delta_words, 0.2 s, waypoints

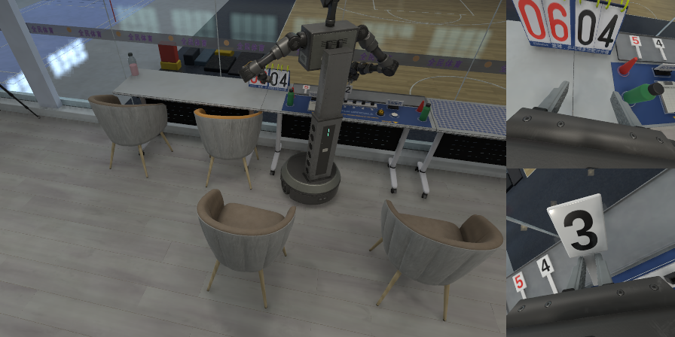R 868 1358 2686, 12 85 51, 86 17 -48, 19. L 117 1307 2569, 29 71 64, 91 0 -42, 78. Base. Camera 2269, 0 67 74, 100 0 0

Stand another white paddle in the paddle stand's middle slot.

R right 32 up 2 near 48 tipaway 2 ccw 1 tipright 4 close 11 L right 0 B500500500
